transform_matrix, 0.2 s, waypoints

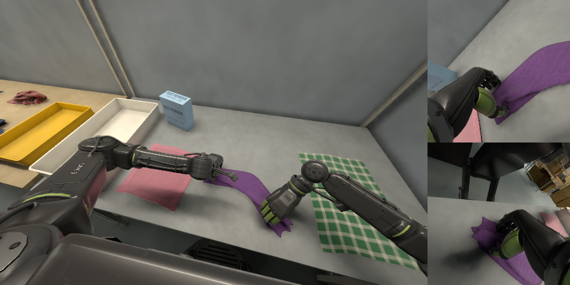R 283 -186 841, -1 0 -100, -72 69 0, 47, tips 15 16 125, 21 78 126, 4 77 125, -13 78 122, -28 79 109. L 419 60 842, 0 -1 -100, -99 16 0, 59, tips 15 -10 124, 21 -84 126, 4 -84 125, -13 -83 122, -28 -86 109. Base. Head 10 49. Camera 99 13 1416, 65 12 -75, 18 -98 0
right matrix: -0.691 -0.723 -0.007 0.283 -0.723 0.691 -0.003 -0.186 0.007 0.003 -1.000 0.841; gripper: 0.047; thumb: 0.015 0.016 0.125; index: 0.021 0.078 0.126; middle: 0.004 0.077 0.125; ring: -0.013 0.078 0.122; little: -0.028 0.079 0.109
left matrix: -0.164 -0.986 -0.002 0.419 -0.986 0.164 -0.006 0.060 0.006 0.001 -1.000 0.842; gripper: 0.059; thumb: 0.015 -0.010 0.124; index: 0.021 -0.084 0.126; middle: 0.004 -0.084 0.125; ring: -0.013 -0.083 0.122; little: -0.028 -0.086 0.109
base: 0.000 0.000 0.000
head: 0.181 0.850

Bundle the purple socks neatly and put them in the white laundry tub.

right matrix: -0.724 -0.690 -0.007 0.283 -0.690 0.724 -0.009 -0.186 0.012 -0.002 -1.000 0.849; little: -0.028 0.080 0.109
left matrix: -0.206 -0.979 -0.004 0.418 -0.979 0.206 -0.005 0.059 0.006 0.002 -1.000 0.849; thumb: 0.015 -0.010 0.125; index: 0.021 -0.084 0.125; ring: -0.013 -0.084 0.122; little: -0.027 -0.086 0.109
base: 0.000 -0.001 -0.001
head: 0.178 0.850
